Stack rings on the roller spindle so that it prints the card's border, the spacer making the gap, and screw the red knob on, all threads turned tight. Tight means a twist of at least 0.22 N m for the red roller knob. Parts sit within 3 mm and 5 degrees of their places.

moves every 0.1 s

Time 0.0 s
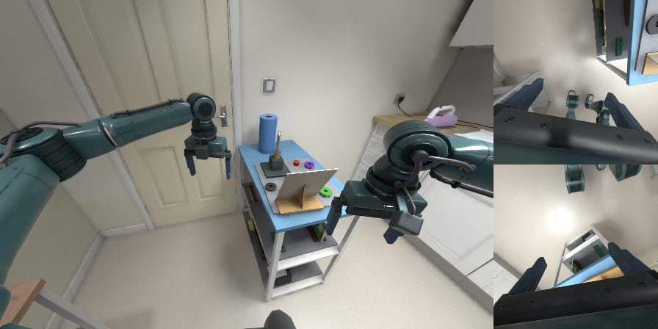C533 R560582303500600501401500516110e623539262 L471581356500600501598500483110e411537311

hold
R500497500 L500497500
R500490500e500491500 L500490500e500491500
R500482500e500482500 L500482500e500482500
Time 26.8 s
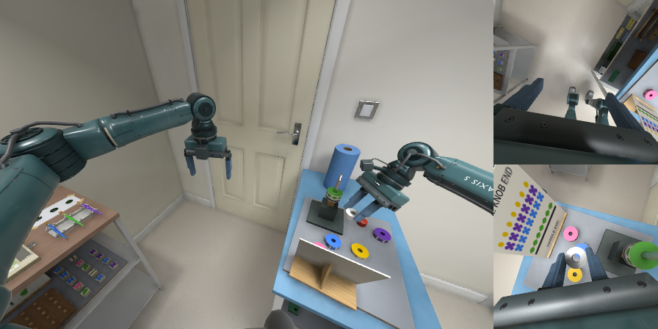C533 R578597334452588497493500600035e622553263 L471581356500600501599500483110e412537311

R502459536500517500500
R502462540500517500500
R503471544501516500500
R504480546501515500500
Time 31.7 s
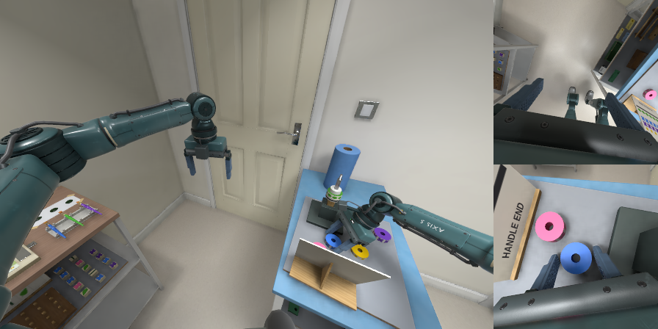C533 R574638334452588502503500600060e618569263 L471581356500600501599500483110e412537311

hold
hold
hold
R500498500
R500488500500501500500
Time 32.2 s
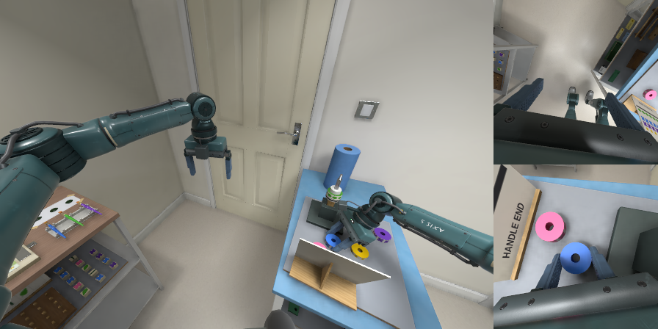C533 R574638334452588501503500600049e618569263 L471581356500600501599500483110e411537311

R500475502500502500500
R501462504500506500500
R501453506500509500500e510478495
R502450507500511500500
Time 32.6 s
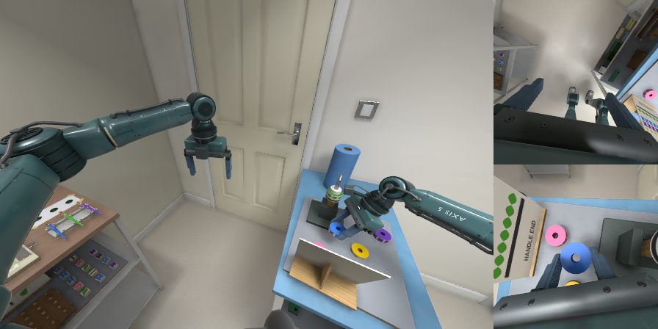C533 R575620336453588506513500599049e621563261 L471581356500600501599500483110e411537311

R501450509500511501500
R502451512500511501500
R502451514500511500500
R503451517500512500500
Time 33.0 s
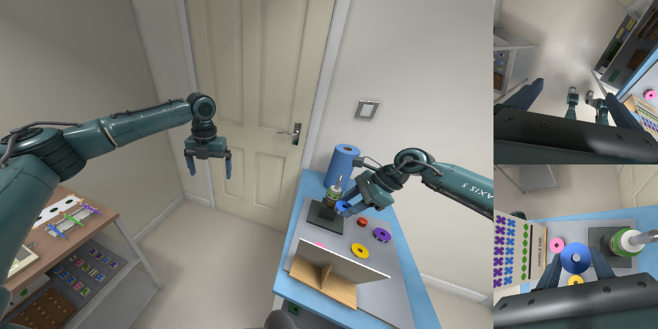C533 R576601340454588513528500596049e623555260 L471581356500600501599500483110e411537311

R504453519500512500500
R505456523500511500500
R505460528500511500500
R506471534500510500500
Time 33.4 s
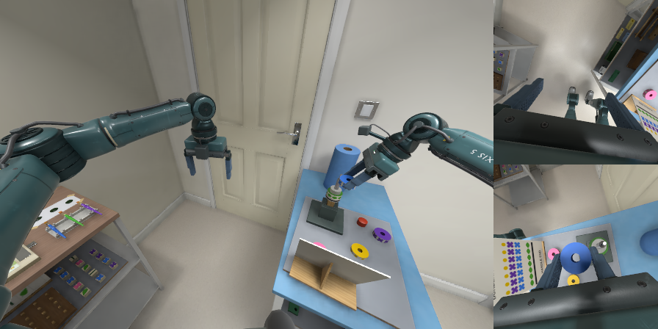C533 R578581352457588522545500589049e620548266 L471581356500600501599500483110e412537311

R507485537500509500500
R507499532500507499500
R505508523501504499500
R503507513501502500500
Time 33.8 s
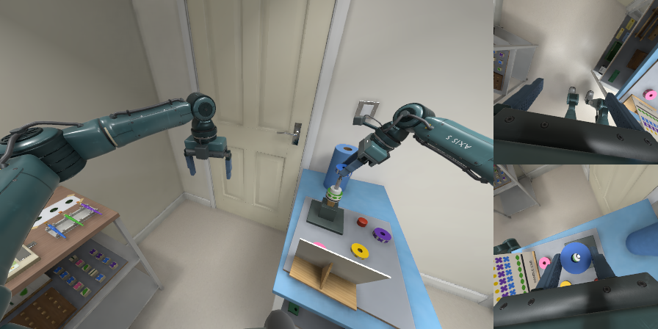C533 R580580363459588525553500585049e613546276 L471581356500600501598500483110e412537311

hold
hold
hold
R500508499
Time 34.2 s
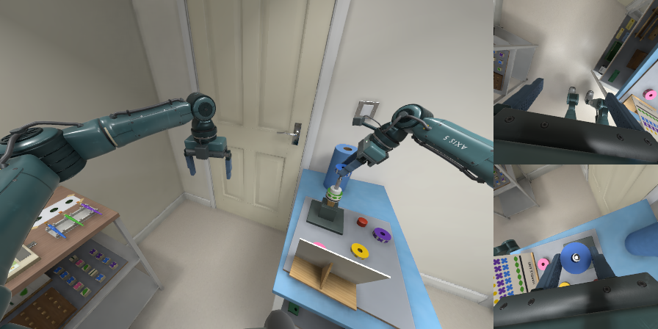C533 R580581364459588526553500585049e612546276 L471581356500600501598500483110e412537311

R500515499
R500520499
R500520499
R500526499e502507497
